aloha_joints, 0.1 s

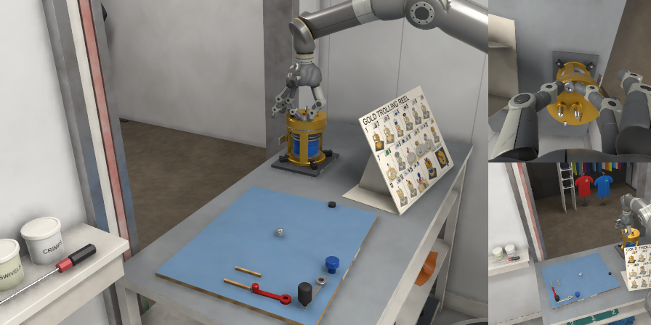R joints -8 59 -24 53 -3 85 -39, 787 -31 1005, 0 0 -100, 100 5 0, 16, tips 0 -22 175, 30 94 176, 0 18 178, -30 95 177. Torso joints 818. Base. Camera 98 1320 1522, 52 -75 -41, -83 -56 -4
[-0.143, 1.027, -0.419, 0.933, -0.052, 1.480, -0.689, 0.11, 0.000, -0.022, 0.175, 0.030, 0.094, 0.176, 0.000, 0.018, 0.178, -0.030, 0.095, 0.177, 0.818, 0.000, 0.000, 0.000]

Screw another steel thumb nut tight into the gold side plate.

[-0.137, 1.023, -0.404, 0.936, -0.064, 1.476, -0.745, 0.02, 0.000, -0.021, 0.175, 0.030, 0.094, 0.176, 0.000, 0.017, 0.177, -0.030, 0.095, 0.176, 0.818, 0.000, 0.000, 0.000]
